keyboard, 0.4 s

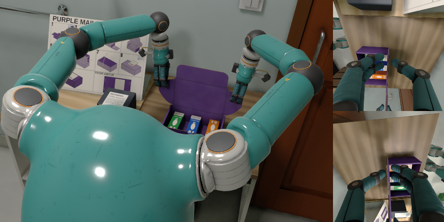R 282 830 1071, -12 99 2, -29 -1 -96, 10, tips 0 -14 143, 12 13 145, -12 13 145. L 22 826 1151, 11 99 -5, 29 1 96, 16, tips 0 16 144, 12 -17 146, -12 -17 146. Base. Camera 995, 2 64 76, 100 -4 0

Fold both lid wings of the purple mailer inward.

R> f1 z7 thumb 0 -3 3 index 0 2 1 middle 0 3 1 L> f1 x7 thumb 0 0 2 index 0 1 1 middle 0 1 1
